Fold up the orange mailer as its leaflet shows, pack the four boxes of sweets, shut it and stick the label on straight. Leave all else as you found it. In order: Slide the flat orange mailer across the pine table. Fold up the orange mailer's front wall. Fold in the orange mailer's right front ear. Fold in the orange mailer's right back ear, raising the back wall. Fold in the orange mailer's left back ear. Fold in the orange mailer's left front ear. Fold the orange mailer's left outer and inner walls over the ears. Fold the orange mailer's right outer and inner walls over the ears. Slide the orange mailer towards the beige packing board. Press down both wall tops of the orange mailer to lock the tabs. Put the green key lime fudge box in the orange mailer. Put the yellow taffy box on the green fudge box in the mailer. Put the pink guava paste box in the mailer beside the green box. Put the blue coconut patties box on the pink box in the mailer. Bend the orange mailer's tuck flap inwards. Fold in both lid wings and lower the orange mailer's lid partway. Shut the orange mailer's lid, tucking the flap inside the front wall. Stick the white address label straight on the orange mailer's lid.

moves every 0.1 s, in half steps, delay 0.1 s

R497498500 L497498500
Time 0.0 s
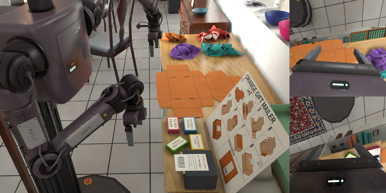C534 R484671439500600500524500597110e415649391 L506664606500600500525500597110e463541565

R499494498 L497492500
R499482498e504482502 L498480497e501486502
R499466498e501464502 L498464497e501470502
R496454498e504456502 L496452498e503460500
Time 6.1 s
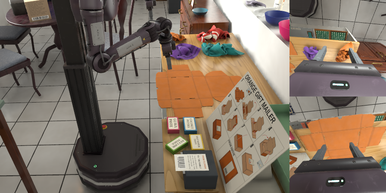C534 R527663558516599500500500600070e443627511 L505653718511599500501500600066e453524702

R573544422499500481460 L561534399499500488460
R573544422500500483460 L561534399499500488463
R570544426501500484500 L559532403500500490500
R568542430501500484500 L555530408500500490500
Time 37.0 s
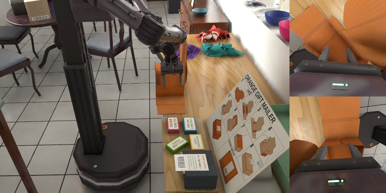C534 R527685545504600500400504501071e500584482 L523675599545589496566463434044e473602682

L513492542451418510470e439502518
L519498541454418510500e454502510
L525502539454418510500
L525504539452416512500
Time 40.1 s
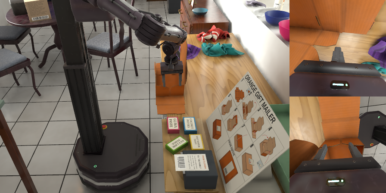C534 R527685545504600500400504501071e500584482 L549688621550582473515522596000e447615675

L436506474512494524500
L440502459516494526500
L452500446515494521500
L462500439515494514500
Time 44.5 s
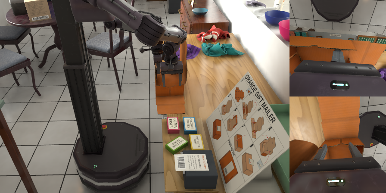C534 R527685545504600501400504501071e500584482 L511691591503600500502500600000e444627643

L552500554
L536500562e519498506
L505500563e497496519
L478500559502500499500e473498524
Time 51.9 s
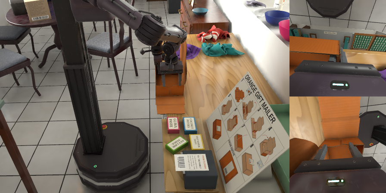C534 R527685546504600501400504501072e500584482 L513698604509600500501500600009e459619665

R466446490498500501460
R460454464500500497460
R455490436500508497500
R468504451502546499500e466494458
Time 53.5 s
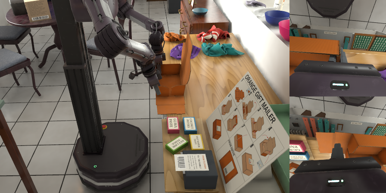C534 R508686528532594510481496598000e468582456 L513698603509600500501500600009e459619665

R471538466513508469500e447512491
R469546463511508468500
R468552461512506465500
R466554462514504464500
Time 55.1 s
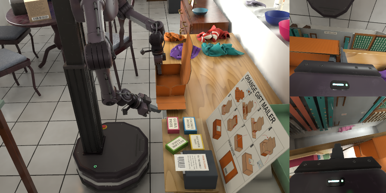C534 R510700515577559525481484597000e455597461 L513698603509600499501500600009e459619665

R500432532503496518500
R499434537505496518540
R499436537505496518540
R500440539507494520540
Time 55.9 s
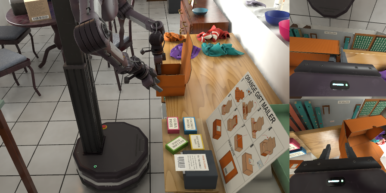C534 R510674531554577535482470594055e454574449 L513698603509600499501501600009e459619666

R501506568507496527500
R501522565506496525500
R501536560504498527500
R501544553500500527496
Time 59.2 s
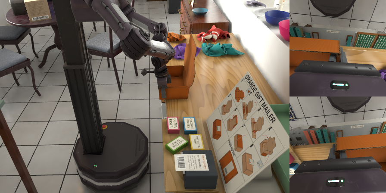C534 R517698537509600500500500600009e487593474 L518698595508600500500500600009e463621657

R530500442 L527498437499500498500e542500449
R533500443 L528498439
R533500445500500500500 L529496441499498498500
R527500454 L522496451
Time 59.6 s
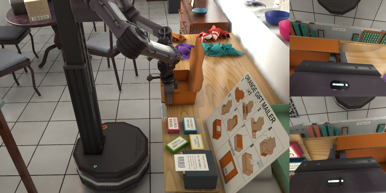C534 R524698524509600500499500600009e484589468 L524698582509600501499500600009e471622646

R517500469500502500510 L515498465
R507500485 L506502481
L501506494
L498506501
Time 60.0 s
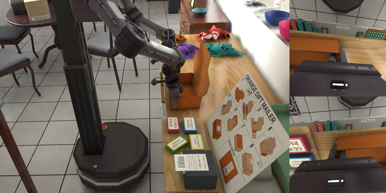C534 R528698516509600500498500600009e483587466 L528698574509600501498500600009e475621639

R503500505500502497500
R527498503500502486500e502496499 L498506501500500500500
R551496503501500470500e497492492
R563494502501498463500
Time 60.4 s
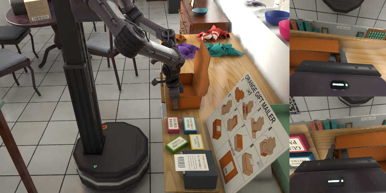C534 R531698516514599500499500600019e483587466 L528698573509600500498500600009e475621639

R563494502501498460489
R564494504501500460500
R558494503501500463500 L497506502500500500510
R537496504501500477500
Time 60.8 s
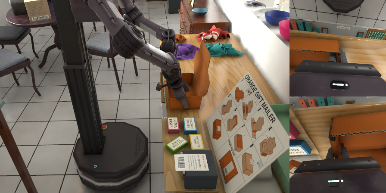C534 R545697516541591501498500600014e481587465 L528698573509600500498500600009e475621638

R518496502
R510498500499502496500
R501500502498502497497
R498510501
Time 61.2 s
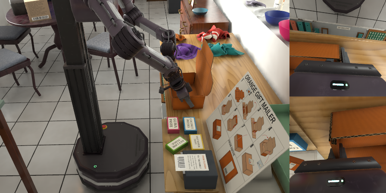C534 R550697516549587502497500600009e480588465 L528699573508600501497500600019e475621638

R498524501500502497500 L501498502499500496500
R496534501 L526496502500500483500
R496542501500500500521 L554494504501502470500
R496540501 L567492505501500463500
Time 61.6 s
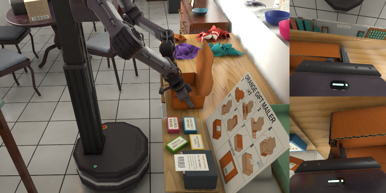C534 R550697517551586501498500600009e481589466 L529699573514599500498500600019e476620641

R493536500500502503500 L568490503501500463489
R495530496496504501500 L568490503501500463500
R497526495493504497500e510512515 L563490502501500463500
R497526492489506495500 L538494502500500476500
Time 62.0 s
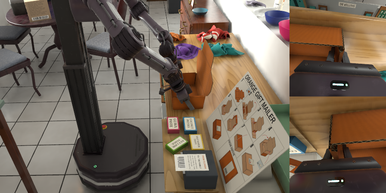C534 R550699516548587500498501600030e481590467 L544697574540592501498500600019e485614647

R497526492485508493500 L514498500
R498524497489506495500 L506510498e510494490
L506522498
L504532499502498499497
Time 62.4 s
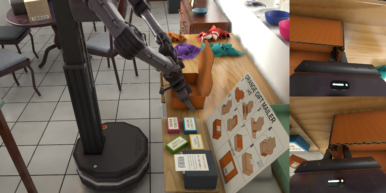C534 R550699515548587492502508600030e483590468 L548696574550587500499500600009e489611649

L503536498502498499521
R498526504 L502536499
hold
hold
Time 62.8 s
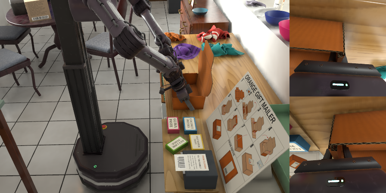C534 R550699515548587492502508600030e483590469 L549698574551586500499500600010e490611647

hold
hold
hold
L504522502505494497500
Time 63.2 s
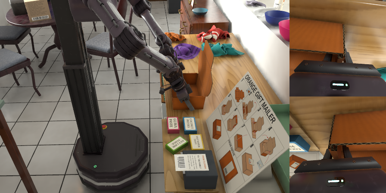C534 R550699515548587492502508600030e483590469 L548699574549587500499501600030e489612647

L503522505510492498500
L503522508515490497500
L505522507517490496500
L505522504512492496500
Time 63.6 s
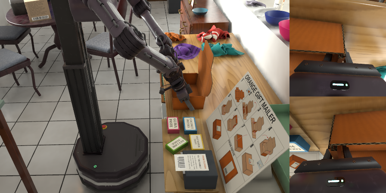C534 R550699515548587492502508600030e483590469 L548699575548587505497496600030e489612645

hold
hold
hold
hold
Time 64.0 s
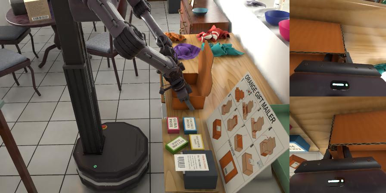C534 R550699515548587492503508600030e483590469 L548699576548587509495492600030e489612644

hold
hold
hold
hold
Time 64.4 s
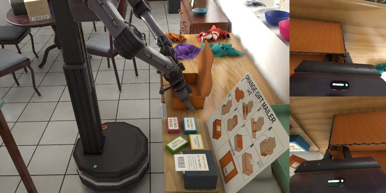C534 R550699515548587492503508600030e483590469 L548699576548587509495493600030e489612644

hold
R498520504498500494500
R500500507505500494500
R504480512512498496500
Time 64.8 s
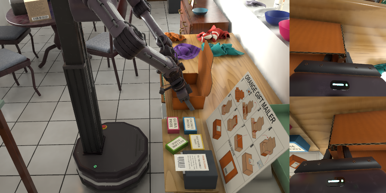C534 R550699515548587492503508600030e483590469 L548699576548587509495492600030e489613644

R523476508511498495500
R539486504507498495478
R535498505
R524504503
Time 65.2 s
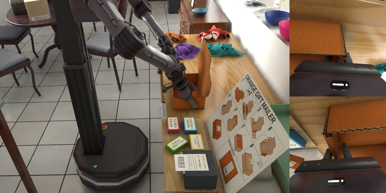C534 R554696516550587499501500600030e482589467 L549699575547588509495492600030e489613643

R510504500
L496522505
hold
R499504508
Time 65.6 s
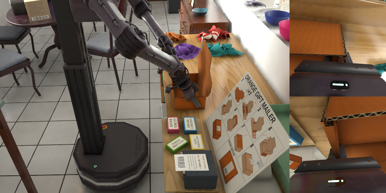C534 R558696515550587499501500600009e483589468 L549699575547587510494492600030e489613643

R499514508500500500497
R499526508
R499536508501500502505e511516519
R499538508e509516520
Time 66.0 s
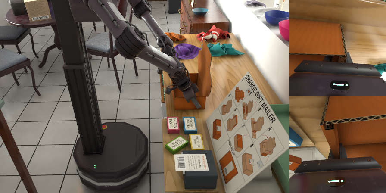C534 R558698515550586499501500600010e484590469 L549699575547587510494492600030e489613643

R496532508e506514515
R496530508502502499520 L497518502503500493500
R496530508 L499496498495506493500
L504476495488514494500
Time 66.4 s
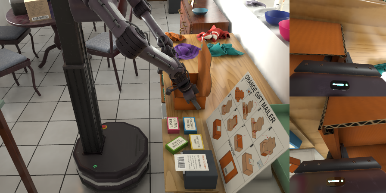C534 R558699515550587500501500600023e485590470 L549699575548587509495493600030e489613643

R498526504496504498500 L530474494488512494500
R500526503492506496500 L554486497492504496477e521484492
R500524500487508495500 L548500498
R499524498484510494500 L529504499
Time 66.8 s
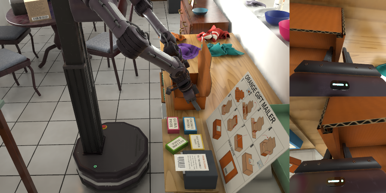C534 R558699515548588497502503600029e485590470 L556695574550586500501500600030e491610646

L510504500500502500500
hold
hold
L499502498
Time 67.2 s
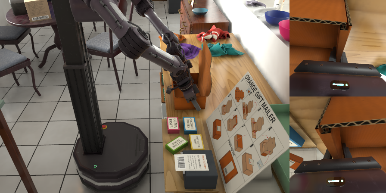C534 R558699514548587491505508600029e486591472 L559696574550586500501500600009e492610645

L499512498
L500524500
L500536500
L500542500
L498536501
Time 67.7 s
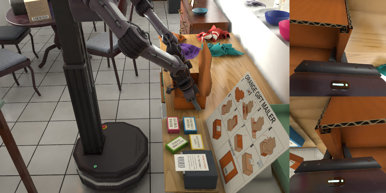C534 R558699514548587491505508600029e486591472 L559697574551586500501500600009e492610643

L498528501500500503520
hold
hold
hold
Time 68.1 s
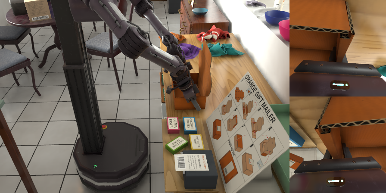C534 R558699514548587491505508600029e486591472 L559699574550587500501499600009e492610642

hold
L500524503500500497500
L500522503502500496500
L501522504507498495500
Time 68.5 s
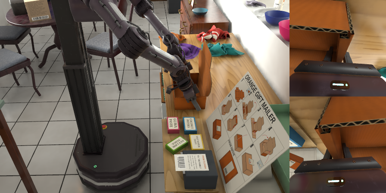C534 R558699514548587491505508600029e486592472 L559699573549587498501501600030e492610643

L500524507509494496500
L500524510514492495500
L500524510517490496500
L500522507512492496500
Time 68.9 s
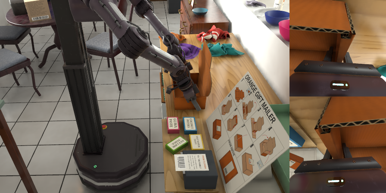C534 R558699514548587491505508600029e486592472 L559699574549587504500496600030e492610641

hold
hold
R480492509504498499500 L482490495497500500500
R460458513509496506500 L464456491490504507500
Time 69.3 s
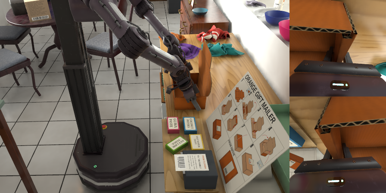C534 R558699514548587491505508600029e486592472 L558699575548587508498492600030e492611639

R459430507508498511500 L459428494490502514500e477510533
R456416507505498521500 L457416498495500521500
R456418507505498528500e510462486 L458418500497500527500
R462428502503498529500 L464430501498502528500
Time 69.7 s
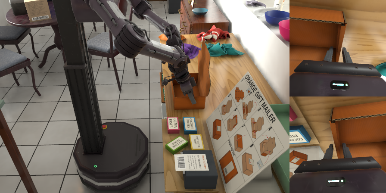C534 R552690516540592497503502600029e482585464 L552689573539592501501498600030e486614646

R477458499501500519500 L479460505498500518500
R490486500 L493488505500500507500
hold
hold
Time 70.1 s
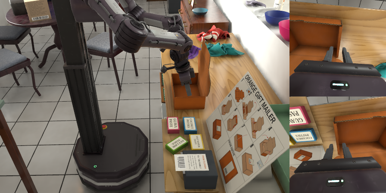C534 R545677516525597500502499600029e483580463 L546677573524597499502500600030e479619637

hold
hold
L495500503
R497500502
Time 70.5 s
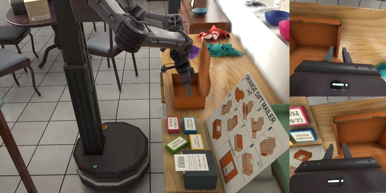C534 R545677517525597500502500600029e484580463 L546677574524597500502500600030e479619637

hold
R497498502 L498500504
hold
hold
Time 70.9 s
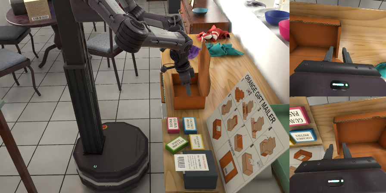C534 R545677517525597500502500600029e484580463 L546677574524597500502500600030e479619637

B500497500
B499487500
R497500500 B499473501
B499461502
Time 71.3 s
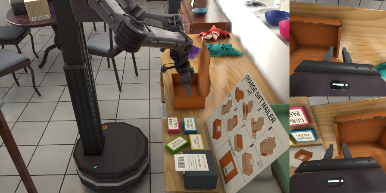C534 R545677515525597499502500600029e483580461 L546677573524597499502500600030e479619635

B498454501
B498452501
B498455501
B498463501
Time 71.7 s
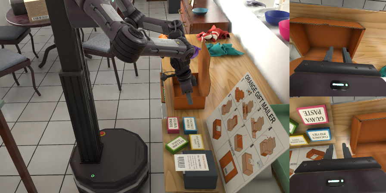C534 R544677495525597500501500600029e483580442 L545677553524597500502500600030e478619617

B499475501
B500489501
hold
hold
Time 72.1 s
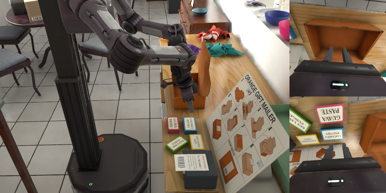C534 R544677484525597500501499600029e483581431 L544677541524597500501499600030e477620605

hold
hold
hold
hold
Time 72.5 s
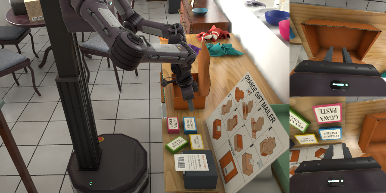C534 R544677486525597500501500600029e483580431 L544677543524597500501500600030e477619606

hold
hold
R476496466497478507540 L497492544508516494540
R453496423493456515540 L497484583516532489500
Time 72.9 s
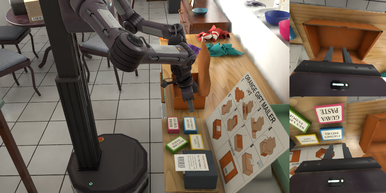C534 R544677485525597500501500600029e483580431 L545677542524597500501500600030e477619605

R440510400492444520540 L497480597518538487500
R437526395493438522540 L497480597518540487500
R436534391492436523536 L497484597518540487500
R442532399492440520500 L498484599518538487500e500444612
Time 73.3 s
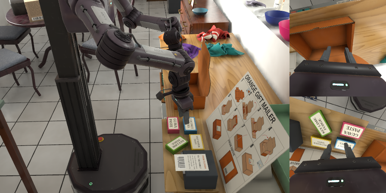C534 R532680465510599502462502593049e474574423 L544673561534594504527486595052e475617623

R462518439494464512500 L498484599518538487500e498430612
R486504480498488504500 L500482598520540486500
L508478595522544487500
L520474588527550483500
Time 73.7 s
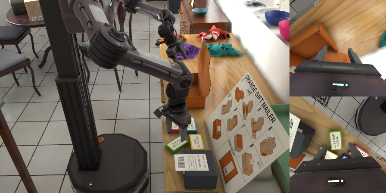C534 R524685451500600500438500578071e470572421 L545670580544590506549471582070e473602648

R498498501 L540468572533556481500
L557464557538562481500
L566460549539566480500
L569460542537564479500
